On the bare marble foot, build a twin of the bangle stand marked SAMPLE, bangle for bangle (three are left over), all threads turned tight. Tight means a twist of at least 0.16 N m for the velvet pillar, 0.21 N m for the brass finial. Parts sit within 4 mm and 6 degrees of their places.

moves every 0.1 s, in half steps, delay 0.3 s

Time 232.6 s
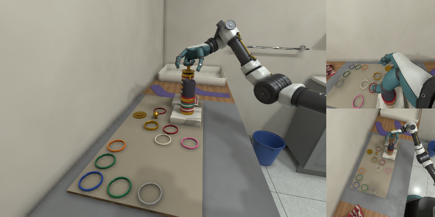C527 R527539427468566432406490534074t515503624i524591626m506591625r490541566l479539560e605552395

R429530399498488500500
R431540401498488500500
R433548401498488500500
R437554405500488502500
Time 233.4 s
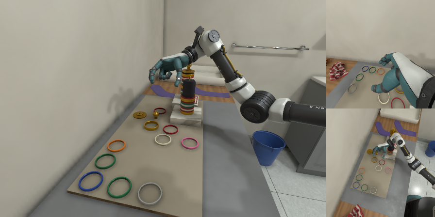C527 R501547390478565427403490520074t515503624i524591626m506591625r490541566l479539560e589566383

R447564406500486500500
R449564406500486500500
R449566404500488500500
R451568404500488502500
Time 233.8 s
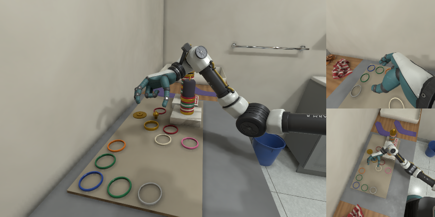C527 R489560370485564425401490512074t515503624i524591626m506591625r490541566l479539560e580576370

R453568402498488500500
R455568402498486500500
R459568406500488500500
R464570410500488502500
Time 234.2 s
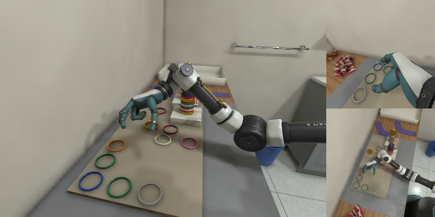C527 R481572355490564424401490504074t515503624i524591626m506591625r490541566l479539560e576580361

R472570425500490502500
R481568447500490500500
R493548472
R499520486
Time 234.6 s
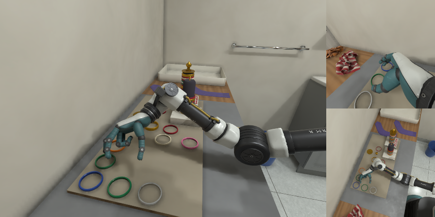C527 R473587335498563422401490495074t515503624i524591626m506591625r490541566l479539560e570583347

R502502496
hold
hold
hold
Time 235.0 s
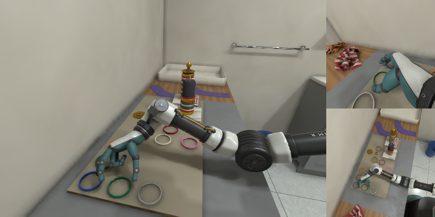C527 R471596330501563422401490491074t515503624i524591626m506591625r490541566l479539560e569583344

hold
hold
hold
R504494500
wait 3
R502512498
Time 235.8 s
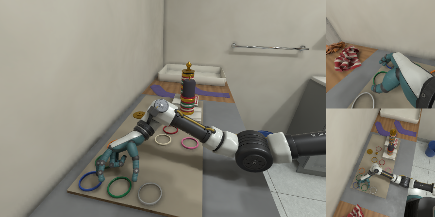C527 R471595330500563422401490491074t515503624i524591626m506591625r490541566l479539560e569583344

R500526498
R500536498
R500532498t500505500i500496500m500495500
R502530498
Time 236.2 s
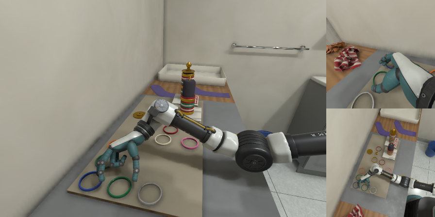C527 R471597331500563422401490491074t515503624i524591626m506591625r490541566l479539560e569583344

R504526498t500505500i500496500m500495500
R504518496t499505500i500496500m500496500
R504516494i500496500
Rt496505500i500499500r500500499l500500499
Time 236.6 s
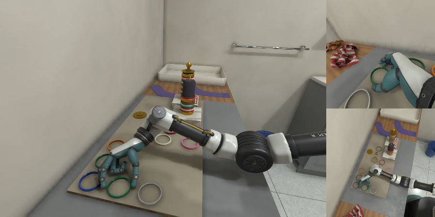C527 R470603331500563422401490491067t517506624i524588626m506587625r490541566l479539560e570583344

Rt496508500i500499500m499495499r500500497l500500497
Rl501500497
Rr500500497
Ri500499500r500500497l501501498
R504510492t496507500l500500498
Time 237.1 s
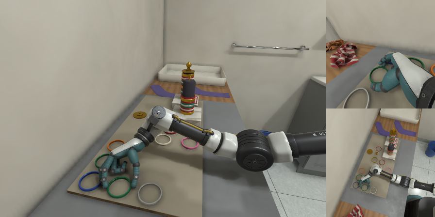C527 R471603331500563422401489491065t520507624i524585626m508587625r490540565l478539559e569582345

R504504492t495506500i500501500r500501497l500500498
R504498492i500501500l500501498
R504494494m499496500r500501499l500501499
R504490494t497505500r500500501
R502486496t498504500l500499501
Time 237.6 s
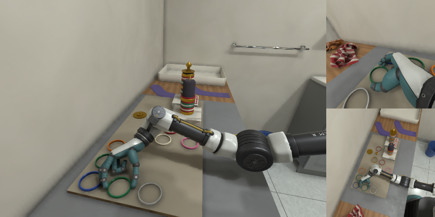C527 R470603331501563422401490491063t519507624i524584626m507587625r490541560l479540555e569583344

R502476496l501499502
R504466498t500503500r500500501
R510454508m499497500r500500501
R519444523500504500500r500500501
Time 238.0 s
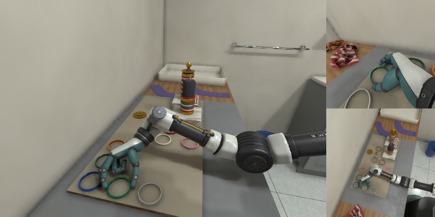C527 R470602330501563422401490491063t516508624i524584626m507586625r490541561l478540555e570584344

R532434544500508500500
R545430564500510500500
R552428578500510500500
R554428585500508500500
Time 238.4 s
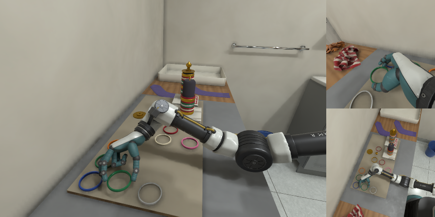C527 R472595332500563422401490492063t516508624i524585626m506586625r490541562l479540556e570583346

R556432587500508500500
R556432587500508500500
R556434587498508500500
R556432589498508500500
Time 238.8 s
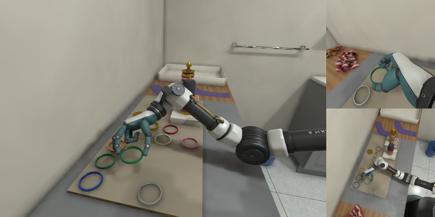C527 R480583346495563423401490499063t516508624i524585626m506586625r490541562l479540556e576585356

R556432589500508500500
R554432587500508500500
R556434587500510500500
R556434589500510500500
